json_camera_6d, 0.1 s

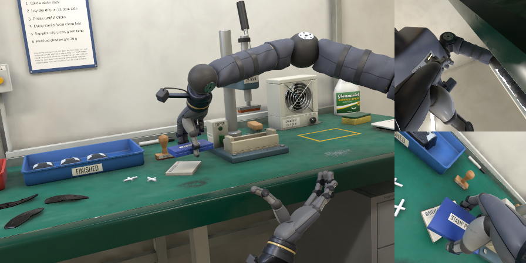R -19 47 1119, 11 97 22, -38 -16 91, 70, tips 15 3 125, 24 88 126, 6 87 125, -10 41 61, -21 40 55. L 195 96 870, -20 -97 13, -94 15 -30, 96, tips 16 36 106, 21 -130 107, 4 -131 108, -13 -130 105, -30 -123 86. Camera 1076, -9 -98 -20
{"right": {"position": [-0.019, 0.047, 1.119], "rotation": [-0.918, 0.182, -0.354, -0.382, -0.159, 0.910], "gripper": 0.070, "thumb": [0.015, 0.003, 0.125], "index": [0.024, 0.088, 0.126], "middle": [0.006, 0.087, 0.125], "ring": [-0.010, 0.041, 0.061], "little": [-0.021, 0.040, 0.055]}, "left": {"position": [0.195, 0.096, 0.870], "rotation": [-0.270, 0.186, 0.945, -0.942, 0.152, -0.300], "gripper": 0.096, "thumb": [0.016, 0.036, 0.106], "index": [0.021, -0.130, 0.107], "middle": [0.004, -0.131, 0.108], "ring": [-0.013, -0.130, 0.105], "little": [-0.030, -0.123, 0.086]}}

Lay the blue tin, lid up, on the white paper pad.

{"right": {"position": [-0.037, 0.055, 1.135], "rotation": [-0.918, 0.175, -0.356, -0.384, -0.164, 0.909], "gripper": 0.055, "thumb": [0.015, 0.006, 0.125], "index": [0.024, 0.089, 0.126], "middle": [0.006, 0.085, 0.125], "ring": [-0.010, 0.041, 0.061], "little": [-0.021, 0.040, 0.055]}, "left": {"position": [0.196, 0.096, 0.870], "rotation": [-0.270, 0.185, 0.945, -0.942, 0.152, -0.299], "gripper": 0.096, "thumb": [0.015, 0.037, 0.106], "index": [0.021, -0.130, 0.107], "middle": [0.004, -0.130, 0.108], "ring": [-0.013, -0.130, 0.105], "little": [-0.031, -0.125, 0.083]}}
